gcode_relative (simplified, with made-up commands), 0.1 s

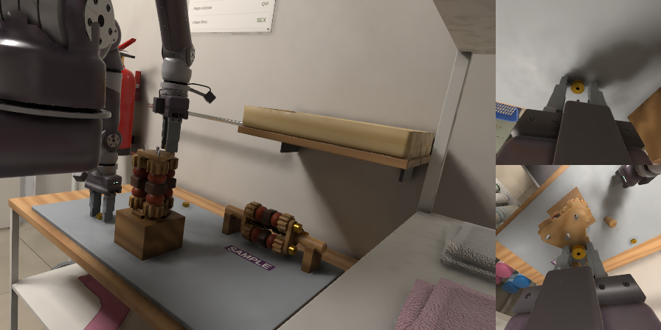R 419 29 270, 0 0 -100, 38 92 0, 31. L 370 240 27, 0 0 -100, 19 -98 0, 42. Base. Camera -109 -621 405, 78 59 -19, 62 -77 14

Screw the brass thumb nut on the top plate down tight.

T1 G91 G1 X-0.1 Y-0.2 Z0.4 A-0.1 B0.1 C-1.2 S20.2
